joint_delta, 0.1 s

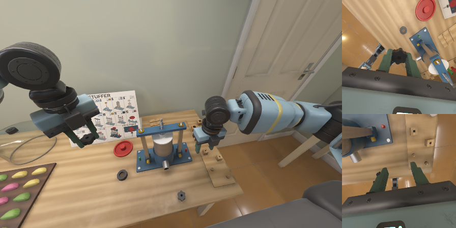R joints 108 51 -91 120 86 -88 66, 422 -216 936, 0 0 -100, 6 -100 0, 54. L joints 140 42 -102 112 111 -89 107, 436 181 1091, 0 0 -100, 64 -77 -1, 32. Torso joints 443. Base. Head -12 40. Camera 176 -17 1365, 75 -16 -64, -21 -98 0

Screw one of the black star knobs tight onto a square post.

R502501502502502499501500 L503405481422515534646492 T499 B500500500 E499500
